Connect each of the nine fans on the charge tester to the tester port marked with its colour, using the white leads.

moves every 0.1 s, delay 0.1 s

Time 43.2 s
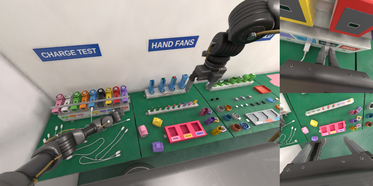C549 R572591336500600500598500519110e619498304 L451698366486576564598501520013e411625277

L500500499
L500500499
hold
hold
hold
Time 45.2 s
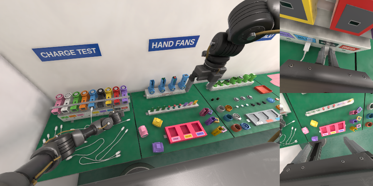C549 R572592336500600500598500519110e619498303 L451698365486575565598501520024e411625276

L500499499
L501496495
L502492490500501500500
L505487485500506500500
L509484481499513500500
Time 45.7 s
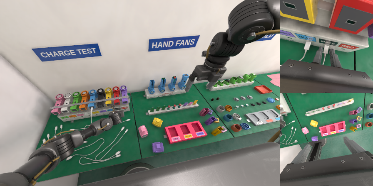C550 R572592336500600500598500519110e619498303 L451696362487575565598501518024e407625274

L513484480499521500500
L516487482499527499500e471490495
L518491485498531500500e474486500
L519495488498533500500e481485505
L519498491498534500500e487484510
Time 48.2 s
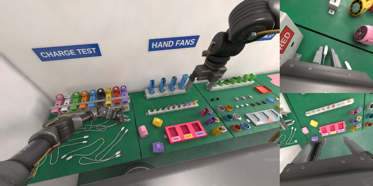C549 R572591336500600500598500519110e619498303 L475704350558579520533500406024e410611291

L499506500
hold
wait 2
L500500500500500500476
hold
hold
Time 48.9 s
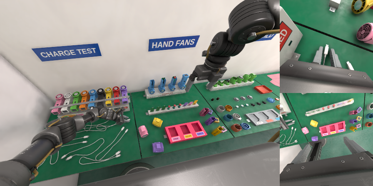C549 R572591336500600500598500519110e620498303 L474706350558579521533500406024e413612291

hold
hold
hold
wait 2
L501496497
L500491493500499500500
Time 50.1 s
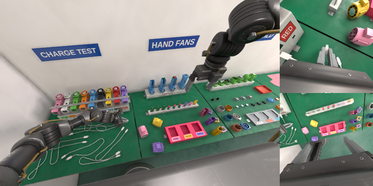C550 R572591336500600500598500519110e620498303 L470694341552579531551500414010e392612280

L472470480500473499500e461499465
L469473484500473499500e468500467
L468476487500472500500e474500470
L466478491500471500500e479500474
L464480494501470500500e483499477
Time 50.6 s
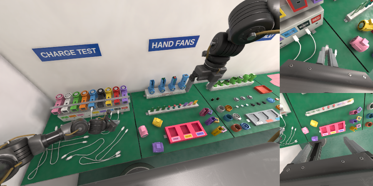C549 R572592336500600500598500519110e620498303 L456681333535579551583500444010e378612266

L463482499501470500500
L462483503500471500500
L461484511500471500500
L462486518500472500500
L464490528500475501500
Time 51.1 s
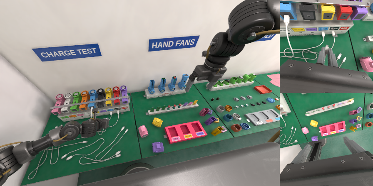C549 R572591336500600500598500519110e620498304 L436672335504579562600499494010e372611258

L468493535500478501500e514503517
L477496537500486500500
L485498534500494500500
L491499525
L496499515
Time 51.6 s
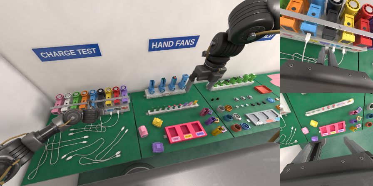C550 R572592336500600500598500519110e619498303 L423669351488579560598500520010e378612265

L498499507
hold
hold
hold
L500500502
L499500505
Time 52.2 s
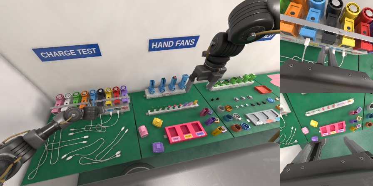C549 R572592336500600500598500519110e620498303 L422669354488579561598500520010e379611267

L499500506
L499500506
L499500506
L498500507
L498500511
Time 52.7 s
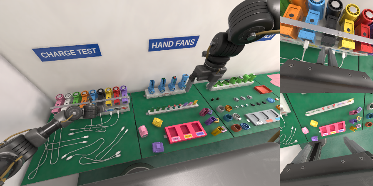C549 R572592336500600500598500519110e619498304 L422669357488579560598500520010e379611269

L497500515
L496500519
L496500521
L497500521
hold
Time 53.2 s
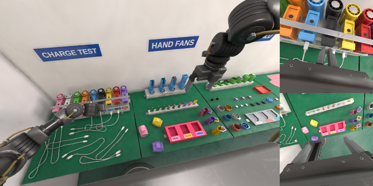C549 R572591337500600501598500519110e619498306 L421669360488580559598501519010e381611273

L499504505500500500500
hold
hold
hold
R499501503 L499504506
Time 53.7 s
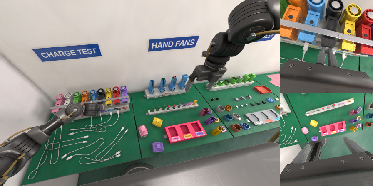C549 R572592336500600500598500519110e619498304 L421669359487580558598501520010e381611272

L499503505
L499503504
L499502503
hold
L499501502
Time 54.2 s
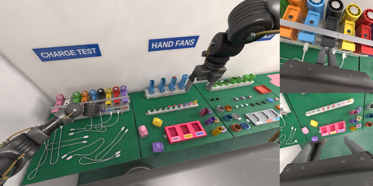C549 R572592336500600500598500519110e619498304 L421669358488580558598501520010e381611271

L499501501
L499500500
L499500499
L500500498
L500500497
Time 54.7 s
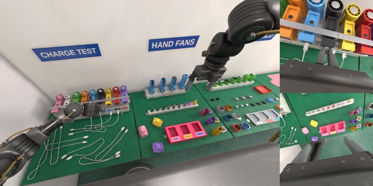C550 R572592336500600500598500519110e619498303 L421669357488580558598500520010e381611270

hold
hold
L500500496
hold
hold
L500499499500500500500
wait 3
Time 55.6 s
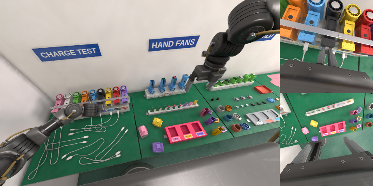C550 R572592336500600500598500519110e619498303 L421669358488580559598500519010e381611270

L500500500
hold
hold
hold
L500500500500500500517
hold
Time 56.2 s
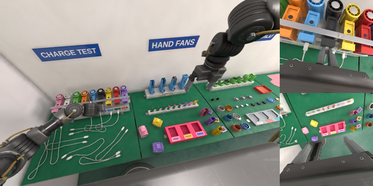C549 R572592336500600500598500519110e619498304 L421669358488580559598500519010e381611270

hold
hold
L500499499
L501498493
L503497486499500500500
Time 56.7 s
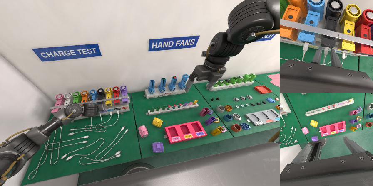C550 R572592336500600500598500519110e619498303 L422669357488580559598500519027e380612269

L507495477499502500500
L513493471500505500500
L523497465499511500500
L533504463499516500500e494503487
L541514467498520500500
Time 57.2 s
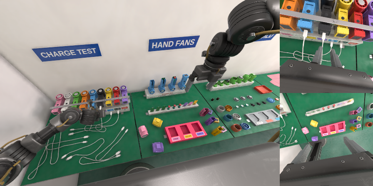C549 R572592336500600500598500519110e619498304 L429667344495581559600500508027e379614264

L545522473498523500500
L547528479498524500500
L544532484499523500500
L542536488499523500500
L538537492499522500500e517508508
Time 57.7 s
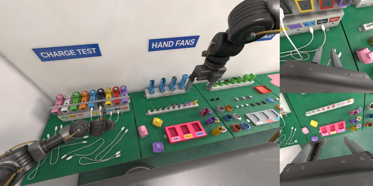C549 R572592336500600500598500519110e619498304 L452680332517583554595501469027e381618261

L530534496499517500500e517507509
L522529498499512500500e515507507
L513522498500507500500e511506503
L505515499
L501507500
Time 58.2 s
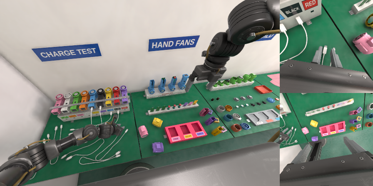C550 R572592336500600500598500519110e619498303 L464695330529583547585501447027e389622264

hold
hold
hold
L500506501500501500500
L499512502
L499516501500501499500
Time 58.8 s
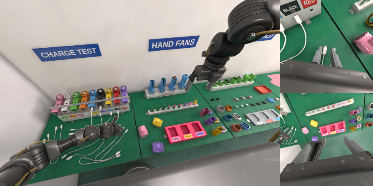C549 R572592336500600500598500519110e619498304 L464698330529583547584501447027e390623264

L500517501
L501516500
L500513500
L499509500
L500506500
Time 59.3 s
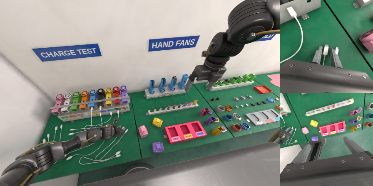C549 R572592336500600500598500519110e619498304 L464705331530583547584500446027e393625263

hold
hold
hold
L500500500500500500473
hold
hold
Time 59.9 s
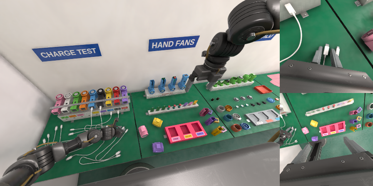C549 R572592336500600500598500519110e619498304 L464707331530583547584500446027e394625263

hold
hold
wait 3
L500495500
L500489501
L500481505500495500500
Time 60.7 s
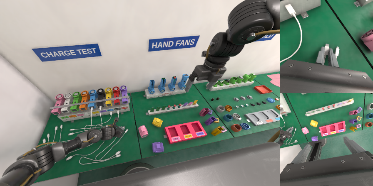C549 R572592336500600500598500519110e619498304 L464705331530583547584500446013e393625263

L501475511500489500500
L503473519500483500500e509500509
L505476528500477500500e519503513
L506484534500473500500
L505492537500471500500
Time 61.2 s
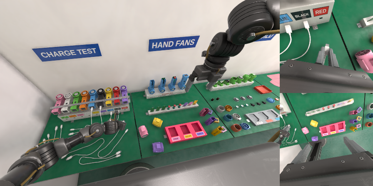C549 R572592336500600500598500519110e620498304 L466694340516583554596500472013e396625266

L504499539501472500500
L503504539501474500500
L502509535501479501500
L500512529501485501500
L499512520
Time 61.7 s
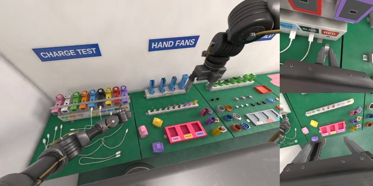C549 R572592336500600500598500519110e619498304 L467695359491583556599500516013e417627275

L498509512500498500500
L498504506
hold
hold
hold
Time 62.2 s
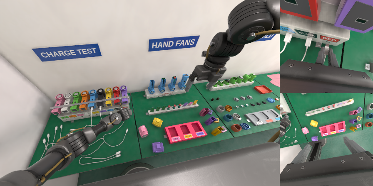C549 R572592336500600500598500519110e619498304 L467698364489582555598500520013e425626279

L499500503
L498500505
L499500506
L499500506
L499500506
L498499508
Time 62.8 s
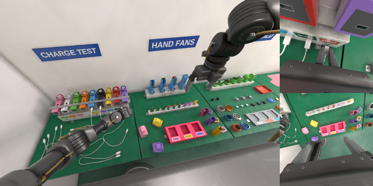C549 R572592336500600500598500519110e619498304 L466699366489583555598500519013e426625280

L497499512
L496500515e505493510
L496500517
L496500518
L496500519
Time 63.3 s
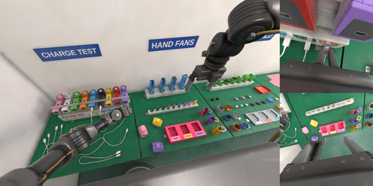C549 R572591337500600501598500519110e619498305 L466699369489584554598501519013e427624284

L496500517
hold
hold
hold
hold
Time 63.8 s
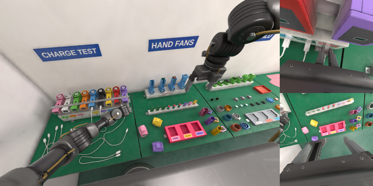C549 R572591337500600501598500519110e619498306 L466699370489584553598501520013e428623285

L497500511
L498500505
L499500501
L500500499
L500499498
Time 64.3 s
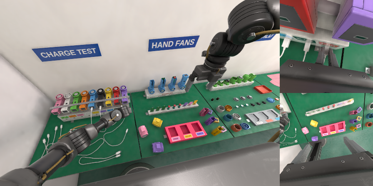C550 R572592336500600500598500519110e619498303 L466698368489583555598500520013e426624281

hold
hold
L500499499
hold
hold
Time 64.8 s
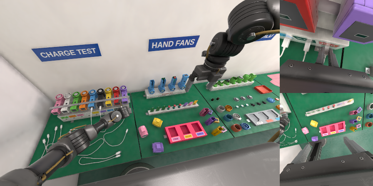C550 R572592336500600500598500519110e619498303 L466698368489582555598500520013e426624281

hold
L500499499500500500511
hold
hold
hold
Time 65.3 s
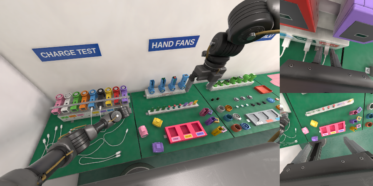C549 R572592336500600500598500519110e619498304 L466698368489583555598500520024e426624282

hold
L500498497
L501494493
L502488486500501500500
L503483479499503500500
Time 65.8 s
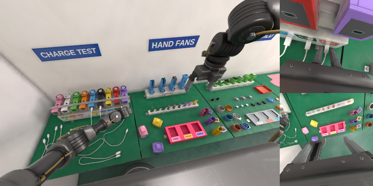C550 R572592336500600500598500519110e619498303 L466697366489582555598500519024e425625280

L505481468497506500500
L507481460496510500500
L508487453495514500500
L508493450494516500500e484515468
L508502450493517500500e490514469
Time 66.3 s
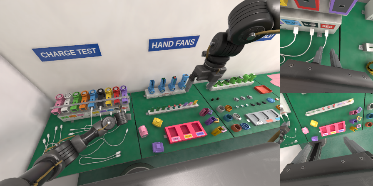C549 R572592336500600500598500519110e619498304 L470688344500586550600500500024e413632266

L508509454492518500500e496513471
L506515462493516501500
L505518472495513501500
L503517483496508501500
L501513491
